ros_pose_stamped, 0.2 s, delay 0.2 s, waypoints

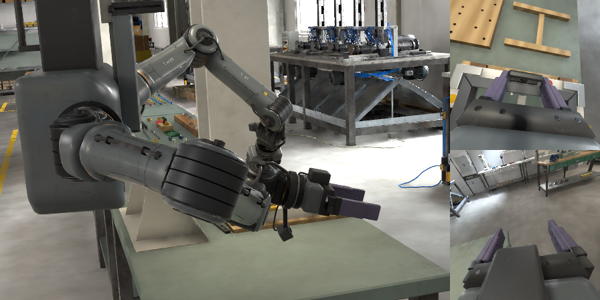R 539 -201 214, 97 0 -26, 0 -100 0, 94. L 436 640 79, -12 64 -76, 98 18 0, 67. Base. Camera 219 -1383 575, 6 98 -20, 100 -7 -6
right_pose: {position: {x: 0.5388, y: -0.2006, z: 0.2140}, orientation: {x: 0.793, y: -0.001, z: 0.609, w: 0.000}}
right_gripper: {position: 0.0940}
left_pose: {position: {x: 0.4361, y: 0.6405, z: 0.0791}, orientation: {x: -0.598, y: -0.721, z: -0.224, w: 0.268}}
left_gripper: {position: 0.0672}
base: {forward: 0.0000, left: 0.0000, turn_left: 0.000}

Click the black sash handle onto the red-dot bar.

right_pose: {position: {x: 0.5365, y: -0.2018, z: 0.2137}, orientation: {x: 0.793, y: -0.001, z: 0.609, w: 0.001}}
left_pose: {position: {x: 0.4261, y: 0.6412, z: 0.0591}, orientation: {x: -0.598, y: -0.726, z: -0.219, w: 0.258}}
left_gripper: {position: 0.0574}
base: {forward: -0.0001, left: 0.0001, turn_left: 0.000}
